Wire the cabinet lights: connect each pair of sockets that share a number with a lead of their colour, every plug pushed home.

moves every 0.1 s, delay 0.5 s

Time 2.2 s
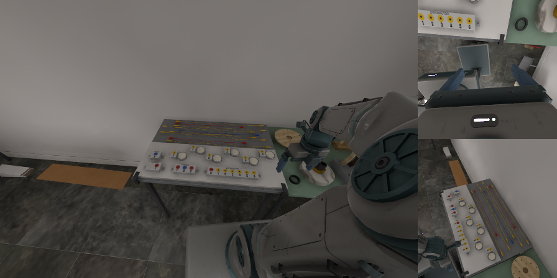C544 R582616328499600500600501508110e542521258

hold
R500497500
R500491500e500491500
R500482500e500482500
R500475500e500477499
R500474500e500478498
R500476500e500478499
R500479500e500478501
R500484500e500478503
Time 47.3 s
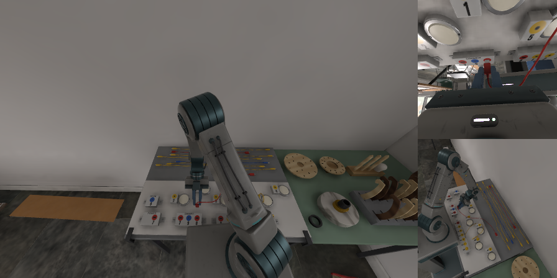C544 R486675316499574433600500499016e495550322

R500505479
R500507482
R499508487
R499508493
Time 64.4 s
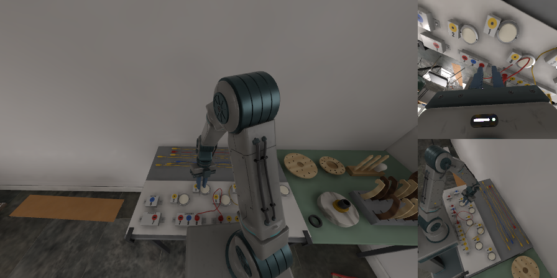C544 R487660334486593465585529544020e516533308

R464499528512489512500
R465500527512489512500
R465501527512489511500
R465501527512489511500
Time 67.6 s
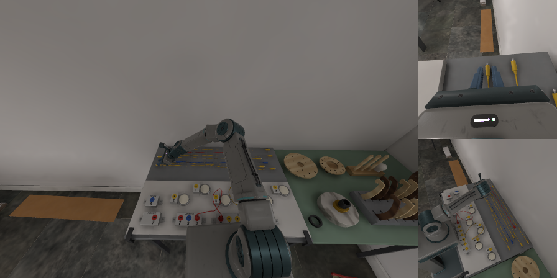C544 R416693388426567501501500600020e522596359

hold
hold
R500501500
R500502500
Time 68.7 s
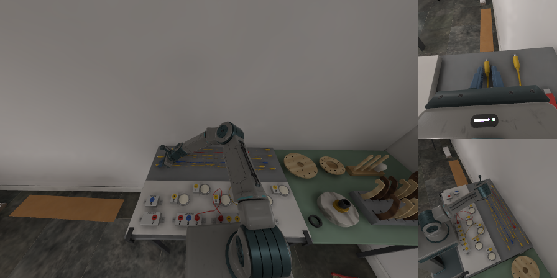C544 R416697388426567501501500600020e522600360

hold
hold
R501500500500500500481
hold
hold
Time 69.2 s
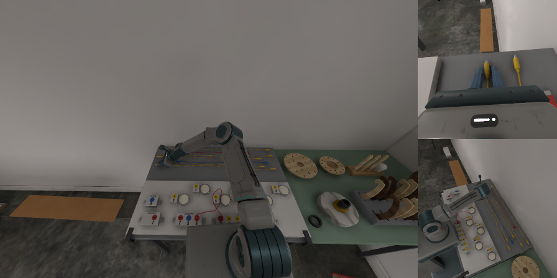C544 R415697388426567501501500600020e520600359

hold
R500498500
R500493500
R501484499499501499500
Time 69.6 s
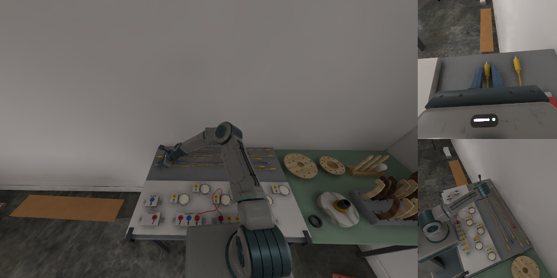C544 R415697388426567501501500600011e521600359

R502474498498503498500e494469492
R505466497495505496500e488455485
R507461495492507493500e482446478
R510459494490508490500e477442471
R512461494490510489500e474445466
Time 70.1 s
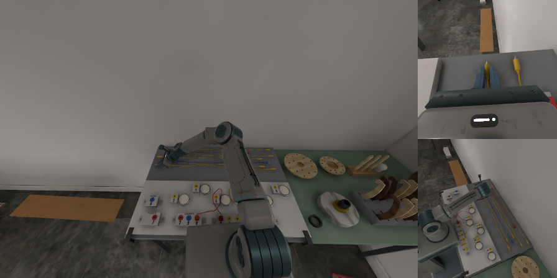C544 R415695388426567501501500600011e521597358

R515466493489511489500e475453465
R517471492488511489500
R519476491488511489500
R521481491489511488500
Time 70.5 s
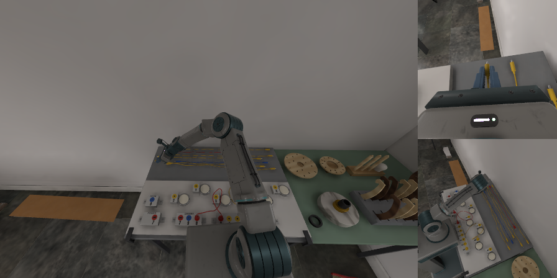C544 R417680387431572501510508599011e514576350

R521484490489511488500
R521485490489511489500
R522488490488511489500
R523493490488511489500
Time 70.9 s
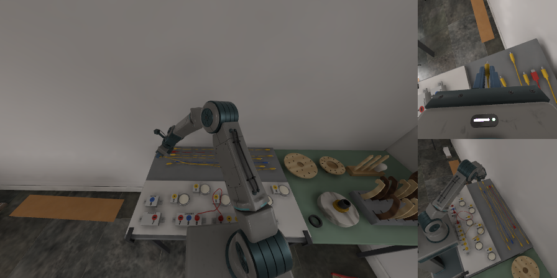C544 R424666385443582499527520594011e506559337

R523497490489511489500
R524499490489510489500
R524500489489510489500
R524501490488511489500
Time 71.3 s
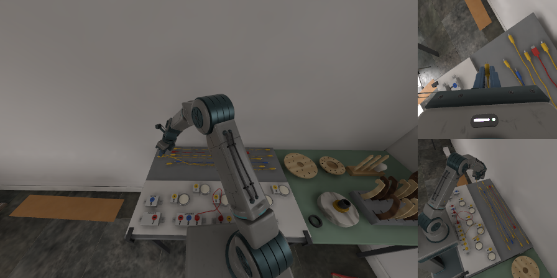C544 R432659381456590493546529584011e502552328

R523502489488511489500
R523502489489511489500
R524503489489511489500
R524503489488511489500
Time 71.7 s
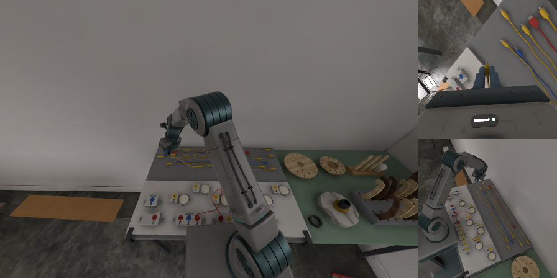C544 R442658376469594484563533571011e500550325

R524504489488511489500
R524504489489510489500
R524505488489510489500
R524507489489511489500
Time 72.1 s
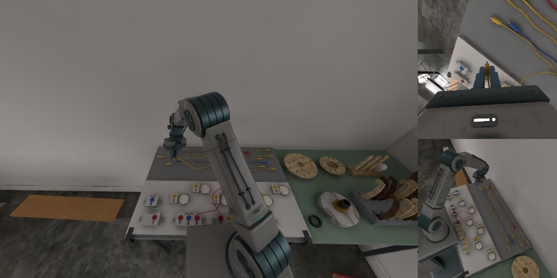C544 R452658372480594473578532554011e498550325

R524511489488511489500
R525512488488511489500
R524514488489511489500e495514510
R523516489490510490500e495515510
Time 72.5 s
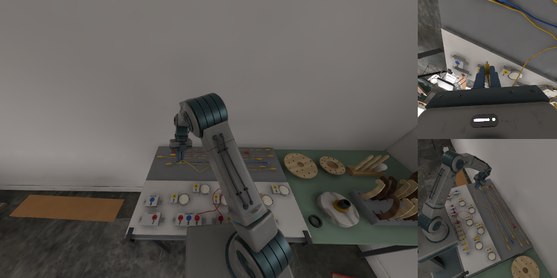C544 R462660367490591460590526536011e498552327

R520519490490509491500
R518521492491508491500
R514519493493507493500
R510515495495505495500
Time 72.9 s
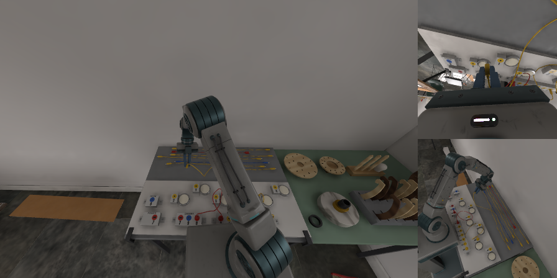C544 R472664362496584446597515517011e497557330

R506509497497503497500
hold
hold
hold
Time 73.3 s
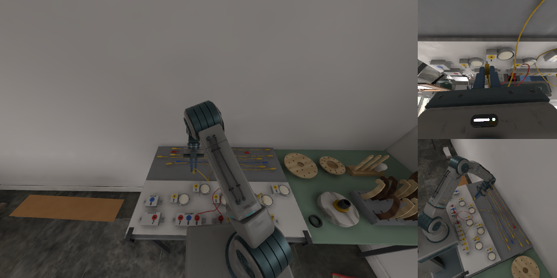C544 R480672358499577436600503503011e495564336

hold
hold
R500502495
R500504489
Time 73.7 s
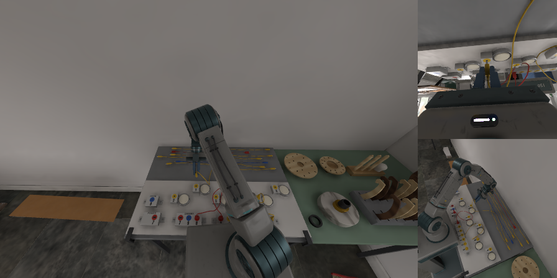C544 R482675357499574433600500499011e495566337

R499506481
R499507478
R499508481
R499509487
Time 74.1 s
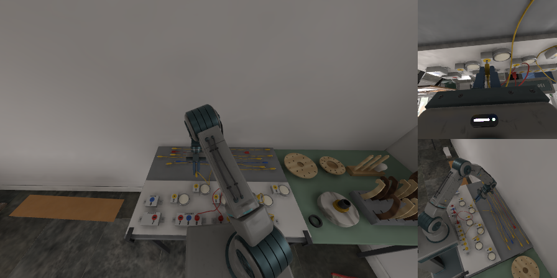C544 R482675357500574433600500499011e495566337

R500509493
R500507497
R500507499
R500508500
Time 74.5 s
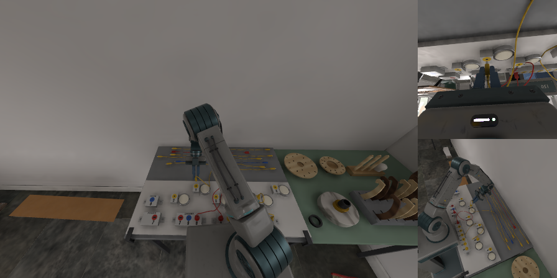C544 R482678349500574433600500499011e494564335

R499509500
R499511500
R500512500
R500510500
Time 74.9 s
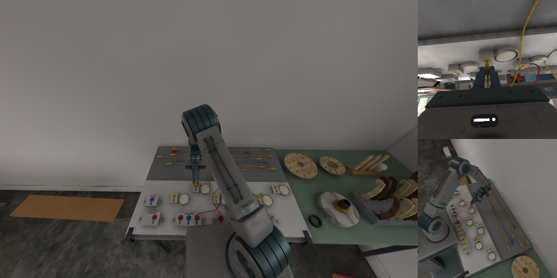C544 R482681347500574433600499499011e493566336

hold
hold
R500504500
R500499500
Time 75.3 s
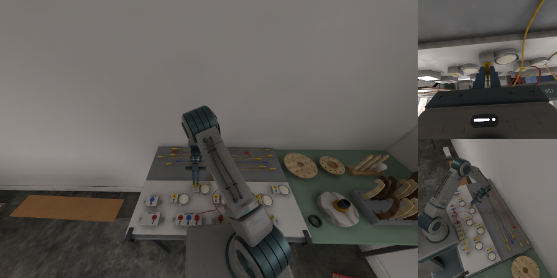C544 R482684347500574432600499499011e493568337

R500498500
hold
hold
R500498501500500501510
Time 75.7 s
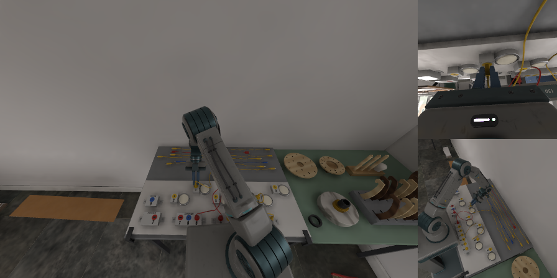C544 R482684347499573432600500499011e493568338

hold
R500499501
hold
R500498503
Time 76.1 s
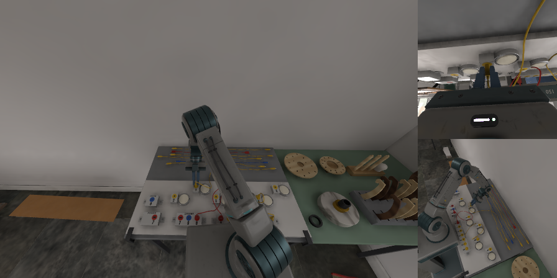C544 R482684346500575433600499499011e493566336

R501493507
R502486511500501499500
R503480515501502498500
R506475515504504496500
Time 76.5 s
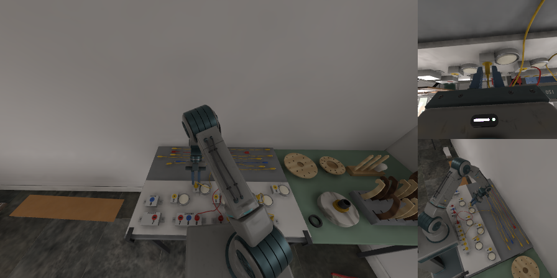C544 R482683347499575433600500499021e494566336

R510471512507506493500e501478484
R515471509509508491500e501474479
R519475507510510490500e503474478
R525481508510511489500
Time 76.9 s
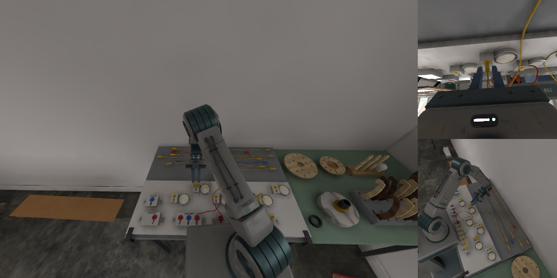C544 R482679350499575433600499498021e495565336

R530486509511511488500
R533491511511511488500
R535493511511512489500
R536494511511512489500
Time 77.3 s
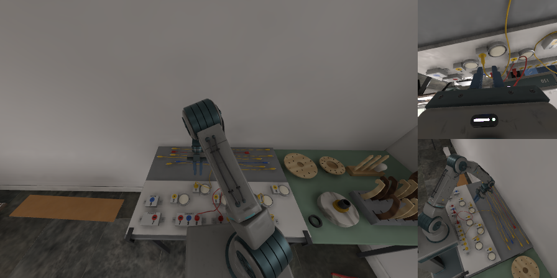C544 R487668355501581442599490488021e496555328

R537494511511511488500
R537496511511511488500
R537497512511511488500
R537498512511511488500e495498494
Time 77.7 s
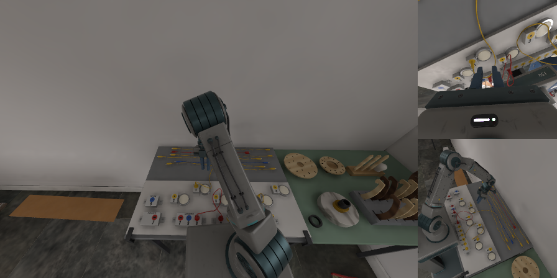C544 R499662360507589455592477469021e498548322

R537498511511511488500e494500495
R537499511511511489500e494502497
R538499511511511489500e494503500
R538500511511511488500
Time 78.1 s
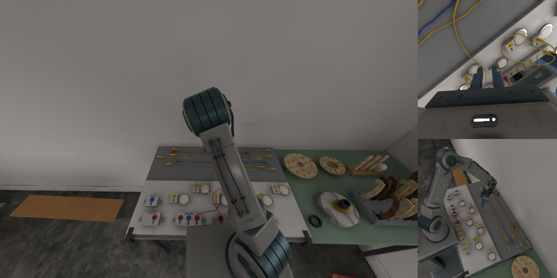C544 R515660364515593467581470450021e499545318

R537500511511511488500
R537501511511511488500
R537502511511511488500
R537503511512511488500
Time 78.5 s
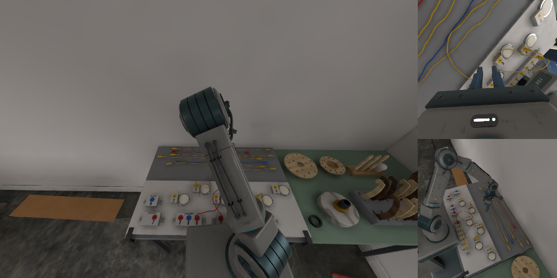C544 R531659369526594479566467433021e497545318

R537504511512511488500
R537507511511512489500
R537510511511512489500
R538514511511511488500
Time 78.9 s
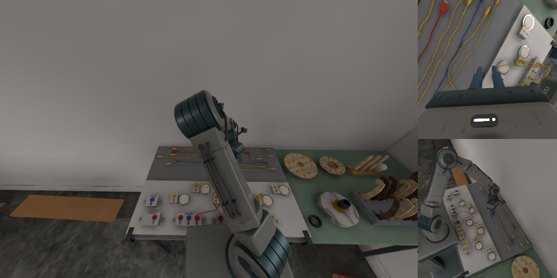C544 R546659374539591489549469418021e493549320

R537517511511511488500
R535520510511511489500
R533523509510510490500
R529526508509509490500
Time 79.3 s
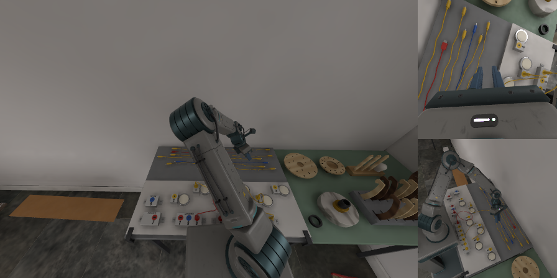C544 R562661379553585495529477407021e489559327

R524528507507508492500
R517526506506506494500
R512520503504504496500
R507512501503502497500
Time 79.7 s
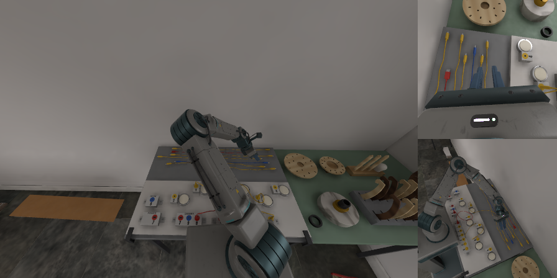C544 R577669383566575499511489401021e485576337

hold
hold
hold
hold
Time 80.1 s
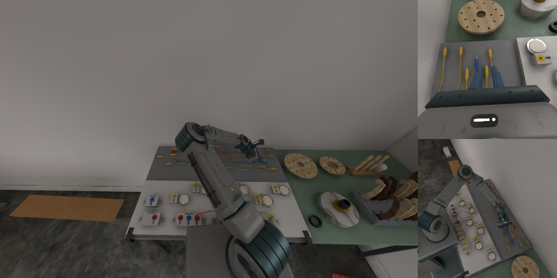C544 R586679386573568499500498400021e484592343

R501504501500500500497
R502509501500501500496
R503516501500502500500
R503520501500502500500
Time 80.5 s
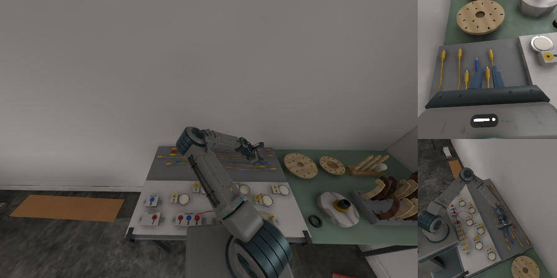C544 R588681386574567499499500400021e484594344

R503520501500502500500
R502518501
R501514500
R500510500
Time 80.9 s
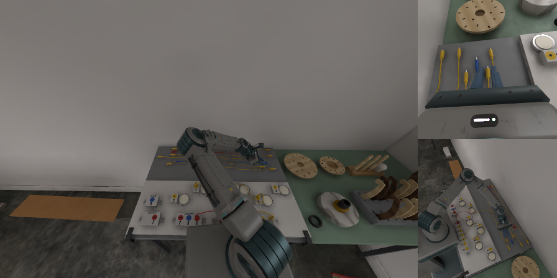C544 R588685386574567498497500400017e485597345

R500506500
R500504500
hold
hold
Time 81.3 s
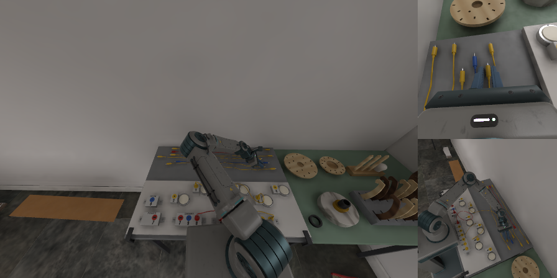C544 R589693387574567497496500400017e486603347

R502501500
R503501500
hold
R503501500
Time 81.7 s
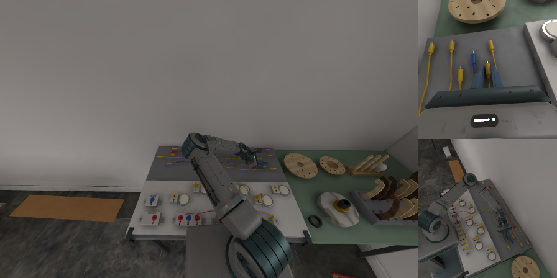C544 R589694387575567497496500400017e486605347

R503501500500500500483
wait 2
R501501499
R501500499
R501495499
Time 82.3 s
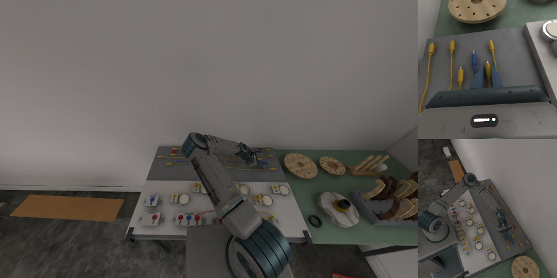C544 R590694387574567497496500400017e487604348

R500489499
R498479499498499502500
R496471497496497504500
R495464493494494506500
R492461490492491509500
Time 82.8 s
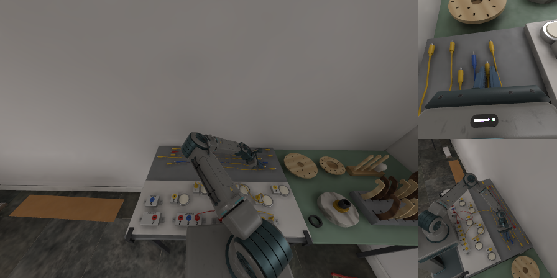C544 R590694387574567497496500400010e487604348

R489462488491490511500
R487465486490489511500
R485471483489488511500
R482476481489488511500
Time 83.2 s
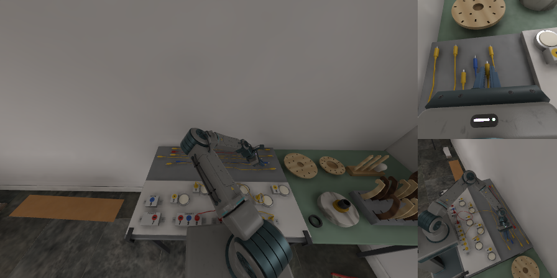C544 R589685386572569496499496400010e488591345

R481480480489489511500
R480482479489489512500
R480484478489489512500
R480487477489489511500
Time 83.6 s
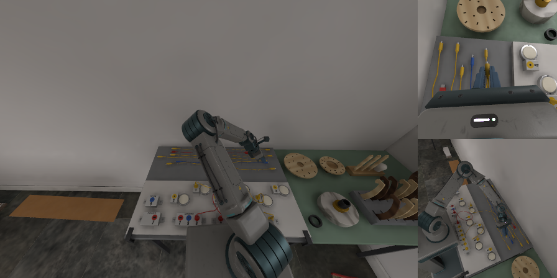C544 R584669380561579497515484403010e495566337

R479491477489489511500
R478495476489489512500
R478498476489489512500
R478499475489489511500
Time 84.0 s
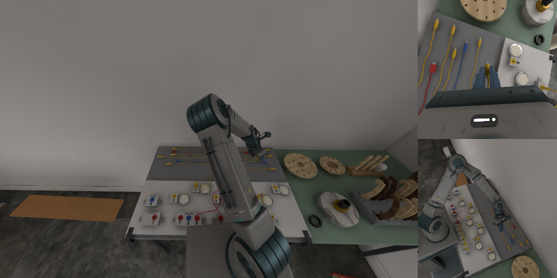C544 R576661372548587492535473410010e503550327

R477500476489489511500
R477500475489489512500
R478501475490489512500
R478502475490489512500
